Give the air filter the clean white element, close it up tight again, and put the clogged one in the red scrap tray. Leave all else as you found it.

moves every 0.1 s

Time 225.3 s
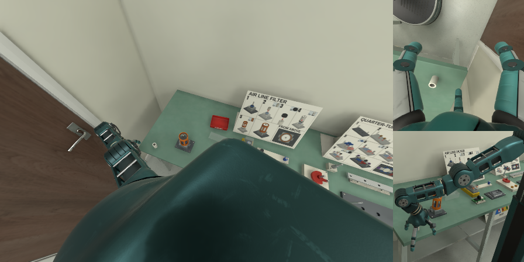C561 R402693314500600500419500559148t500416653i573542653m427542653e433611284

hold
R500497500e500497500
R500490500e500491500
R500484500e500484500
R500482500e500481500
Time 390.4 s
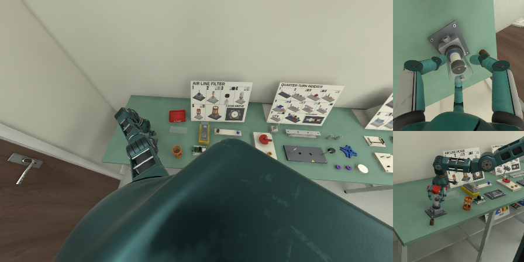C561 R411691343479597486420475446054t500465652i530517652m469518653e447617290

R499500501500442500500
R498500501500443500500
R498500500501442500500
R499500500501442500500
R499500499500443500500
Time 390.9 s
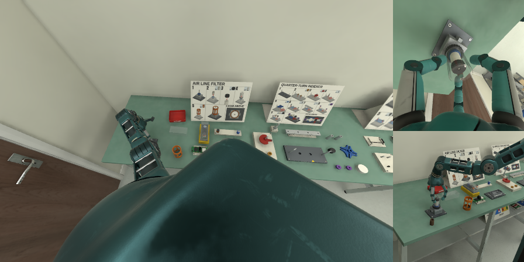C561 R411691343503597475509475403054t500465652i530517652m469518653e449620287

R499500500500459501500
R500500501500482501500
hold
hold
Rt500501500m502499499
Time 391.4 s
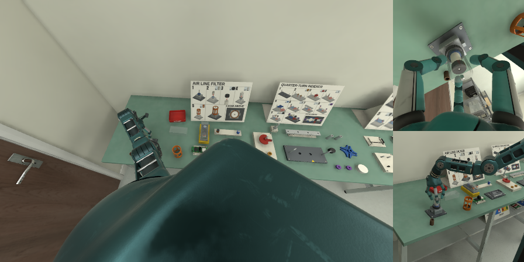C561 R410691343511597478543475413053t500465652i530517652m470518653e450621288

R500500499500501500500t500504500i496498500m505497499
R500500499500502500500m505497500
Rt500504500
R501500500500502500500t500504500i496498500m504498500
R501500500500507500500t500499500i500500501m501500500
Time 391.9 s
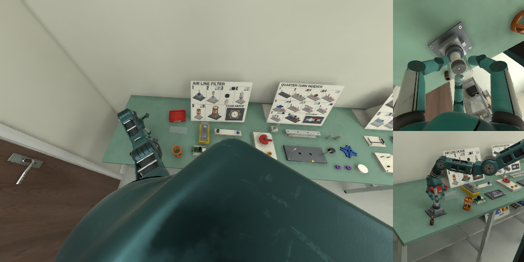C561 R411691343510597478540476412044t500469653i526515652m474515653e450621287

R501501500500526500500t500505498i493496498m508495497
R502501500500545499500t500511496i486492494m515491493
R502500500500555499500t500516494i481489491m520489491
R502500500500558500500i483490492
R502500499500558500500
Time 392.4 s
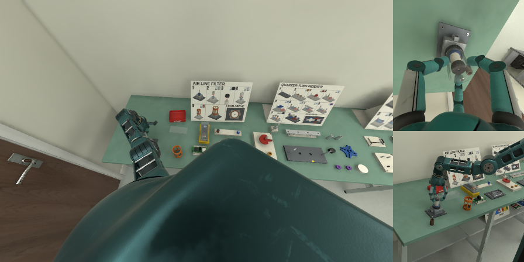C561 R411692343489597478458475412041t500470651i525514652m476514652e449620288

R502499499500558500500
R502499499500558499500
R501499498499558499500
R501499498499558500500
R501500498500558501500
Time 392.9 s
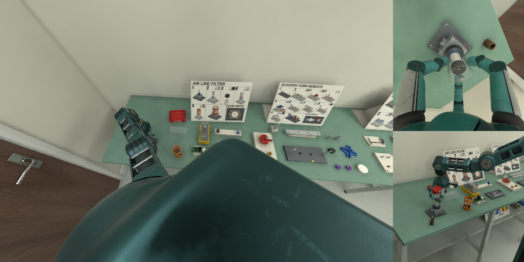C561 R411692343475597499403475493041t500470652i525514652m476514652e446615291

R500499498500558500500
R500499498499558500500
R499500498499557500500
R499499498500557501500
R499499498500558501500
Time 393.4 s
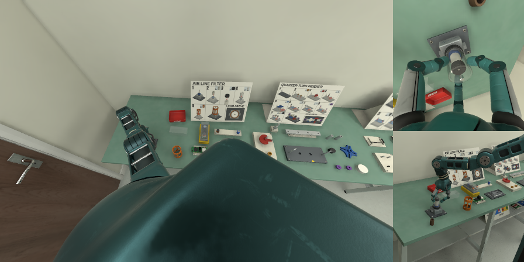C561 R411692342485597519438475575041t500470652i525514652m476514652e446612293

R499499499500558501500
R498500499500557500500
R498500500500558501500
R498499500500558501500
R498499501500558501500
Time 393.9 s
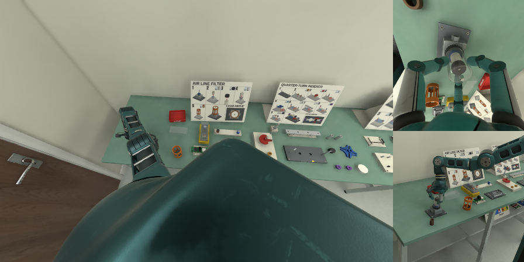C561 R411692342512597521544476586041t500470652i525514652m476514652e447614293

R498500501501558501500
R499500501501558500500
R499499501501558500500
R499500502501558500500
R500500502501558500500
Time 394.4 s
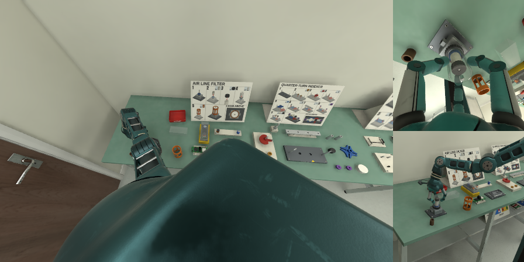C561 R411692343525597500597475504041t500470652i525514652m476514652e450618290

R500499502502557500500
R500500502502558500500
R501500502501554500500t500514495i483489491m517489491
R500499502501534500500m517489491
R500499501501513499500i483489492m517488492
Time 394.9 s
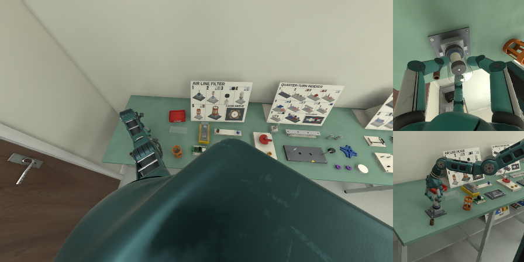C561 R410692343516597482568476431041t500470652i525514652m476514652e450621288

Ri483489492m517488491
Ri483489492m517488491
Rt500511496i487492494m513491494
Rt500504499i495497498m505497498
R500499500500499499500t500499500i501500500m499500500
R500499500500498499500t500499500
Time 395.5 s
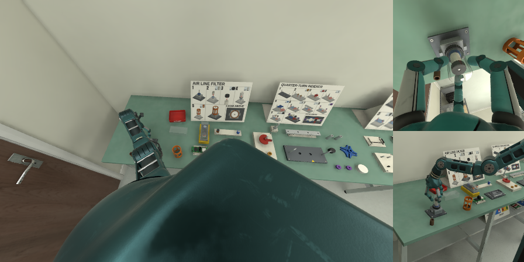C561 R410692343517597482568475431044t500469652i526515652m474515652e450621288

R500500500500493500500t500498500i501501500m499501500
R500500499500474500500t500498500i502501500m498501500
R500500498500454500500t500498500
R500500498500445500500i502501500m498501500
R500500499500443500500i502501500m497502500
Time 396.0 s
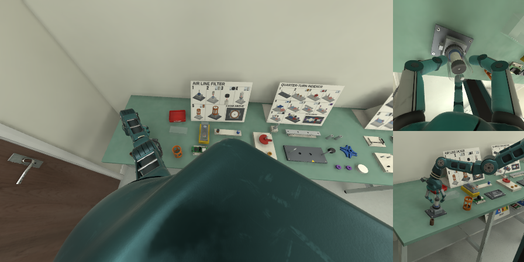C561 R411692343525597497596475488050t500466652i529516652m472516652e450620288

R500500499500442500500t500499500i502501500
R500500499500442500500
R501500499499442500500
R501500499499442500500
R501499499500442500500
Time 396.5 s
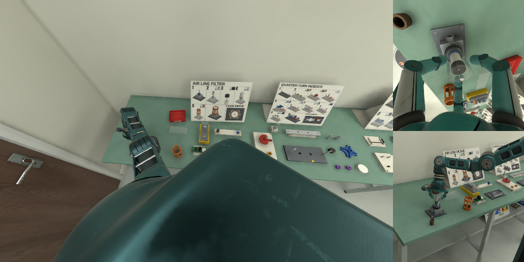C561 R411692343514597520557475578053t500465652i530517652m470517652e449616292

R502500499500442500500
R501500500499442500500
R501500500499443500500
R501499500500443500500
R502499500500442499500
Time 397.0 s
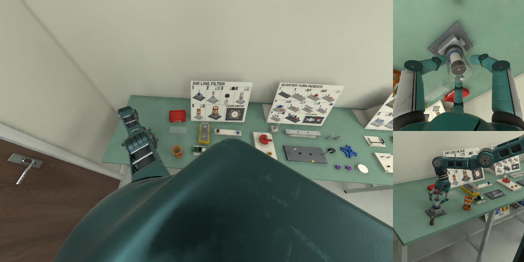C561 R411692343489597522460475588053t500465652i530517652m470517652e446612294

R501499500500442499500
R501500500500442500500
R501500501500442500500
R500500501500442500500
R499500501500442499500
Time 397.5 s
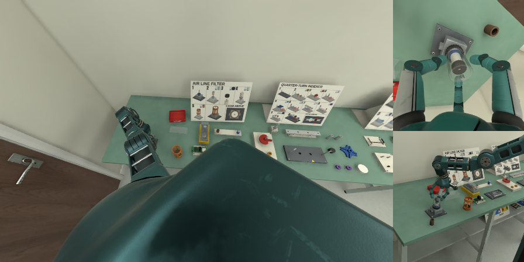C561 R411692343475597501403475507053t500465652i530517652m470517652e446613293

R499500501501443499500
R499500501501443500500
R499501501500442500500
R499500501500442500500
R499500501500443500500
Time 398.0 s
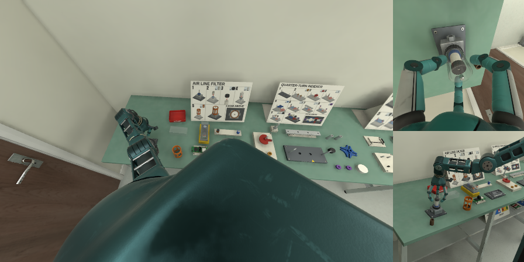C561 R411692343487597479446475419053t500465652i530517652m470517652e447617289

R499500500500443500500
R498500501501442501500
R499501500501442501500
R499500500500446500500
R499500500500466500500
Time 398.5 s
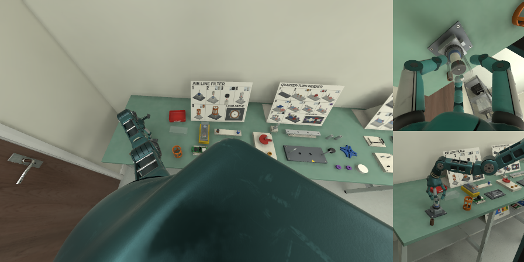C561 R410692343510597477539475411053t500465652i530517652m470517652e449620288

hold
R501500500500498501500
hold
hold
R500500500500501500500t500502500i498499500m502499500
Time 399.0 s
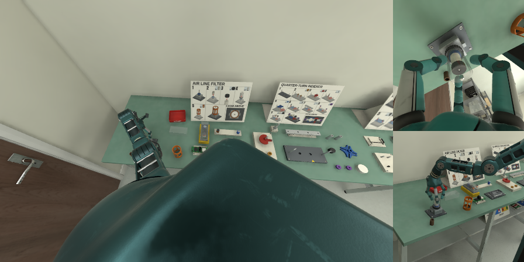C561 R411692343510597478543476413053t500465652i530517652m470517652e450621287

R500500500500502499500t500504500i496498500m504498500
Rm504498500
R500500499500501500500t500504500i496498500m504498500
R500500499500502500500t500504500i496498500m504498500
R501500500500507500500t500499500i500500501m501500500
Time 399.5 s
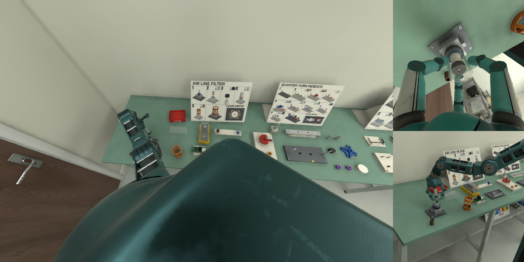C561 R411692343510597478539476411044t500469652i526515653m474515653e450621287

R501500500500525500500t500507498i491495497m510494496
R502501499500545500500t500516494i480489490m520488490
R502500500500556500500t500522490i474485485m527484485
R502500500500558500500t500522491i475486486m526485486
R502500499500558500500t500521491i476486487
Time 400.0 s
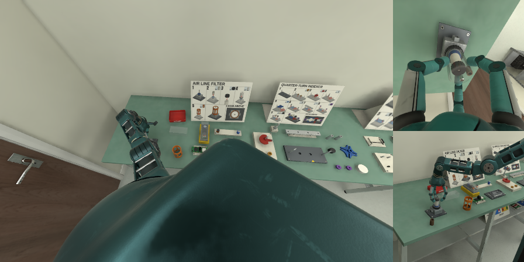C561 R411692343489597478459476412040t500471651i524514652m475514652e449620288

R501499499500558500500t500520492
R501499499499558500500
R501499499499558500500
R501499498499558500500
R501499498499557500500
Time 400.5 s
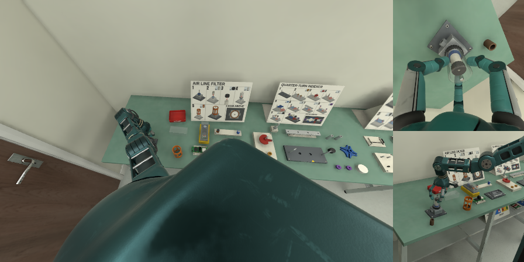C561 R411692343476597496404476483040t500471651i524514652m475514652e446615290

R500499498499558500500
R500499498500558500500
R500499498500558501500
R499499499500557501500
R499499499499558501500
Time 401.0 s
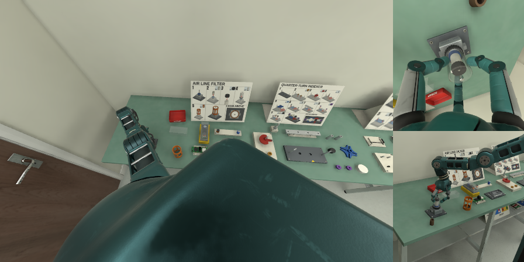C561 R411692342487597521446476581040t500471651i524514652m475514652e446611293

R499499499500558501500
R499499500500558501500
R499499500500558501500
R499499500501558501500i476485487m525484487
R499499500501558500500i476485487m524484487
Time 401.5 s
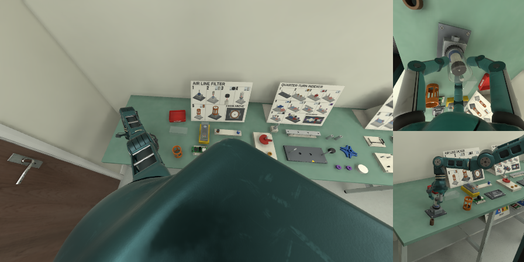C561 R411692342512597521544476586040t500471651i524514652m476514652e448614293

R499499501501558501500i476485487m524484487
R499500501501558501500i476485487m524484487
R499499501501558500500i476485487m524484487
R500499501501558500500i476485487m524484487
R500500502502558500500i476485487m524484487
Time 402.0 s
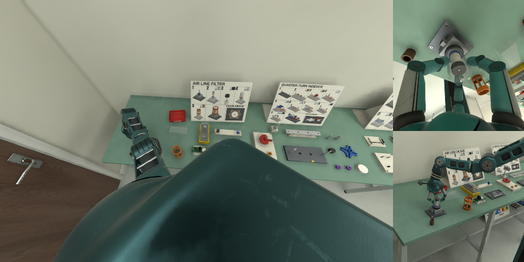C561 R411692342524597502596475514040t500470651i524514652m476514652e450618290

R500499502502558500500i476485487m524484487
R501499501502558500500i476485487m524484487
R501500501501554500500i476485487m524484487
R500500501501535499500i476485487m524484487
Ri476484487m524484487
